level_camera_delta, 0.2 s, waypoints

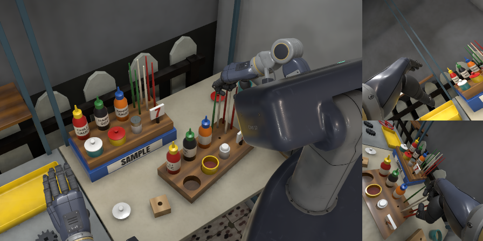R 145 865 861, -10 99 3, -96 -11 26, 12, tips 17 28 106, 17 66 108, 6 43 75, -10 40 66, -21 39 59. L -255 816 506, -35 50 79, 20 87 -46, 96, tips 15 12 123, 21 -106 124, 4 -106 125, -13 -107 122, -28 -104 102. Base. Camera 1070, 0 75 66, 100 0 0

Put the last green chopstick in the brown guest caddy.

R500491500500500500501t500500500i500500500m500500500r500500500l499500499 L500500500t500500500i500500500m500500500 B500500500
